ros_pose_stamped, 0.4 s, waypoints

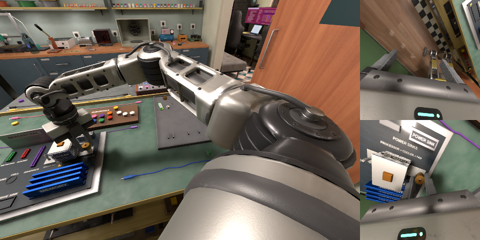R 536 -125 71, 0 0 -100, -4 -100 0, 23. L 380 384 317, 0 0 -100, 0 -100 0, 110. Base. Head -55 40. Camera 89 -70 439, 44 -63 -64, -82 -57 0
right_pose: {position: {x: 0.5360, y: -0.1248, z: 0.0712}, orientation: {x: 1.000, y: -0.019, z: 0.000, w: 0.001}}
right_gripper: {position: 0.0235}
left_pose: {position: {x: 0.3802, y: 0.3844, z: 0.3171}, orientation: {x: 1.000, y: 0.001, z: 0.000, w: 0.000}}
left_gripper: {position: 0.1100}
base: {forward: 0.0000, left: 0.0000, turn_left: 0.000}
head: {pan: -0.958, tilt: 0.697}

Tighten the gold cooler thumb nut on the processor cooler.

right_pose: {position: {x: 0.5359, y: -0.1249, z: 0.0718}, orientation: {x: 0.892, y: -0.453, z: 0.000, w: 0.000}}
right_gripper: {position: 0.0136}
left_pose: {position: {x: 0.3805, y: 0.3845, z: 0.3170}, orientation: {x: 1.000, y: 0.001, z: 0.000, w: 0.000}}
